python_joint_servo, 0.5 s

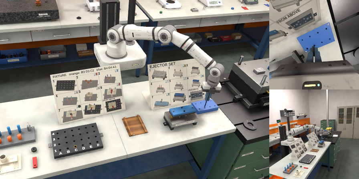R joints -37 66 48 0 66 -123, 650 438 103, 0 0 -100, 35 94 0, 4. Torso joints 562. Base. Camera 1633 -515 1150, -71 31 -63, 34 94 8
arm.servo_j([-0.637, 1.150, 0.834, 0.003, 1.157, -2.151])
arm.gripper.move(0.004)
torso.move(0.562)
base.move(0.000, 0.000, 0.000)

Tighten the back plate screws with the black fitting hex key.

arm.servo_j([-0.632, 1.168, 0.816, 0.003, 1.155, -2.156])
arm.gripper.move(0.000)
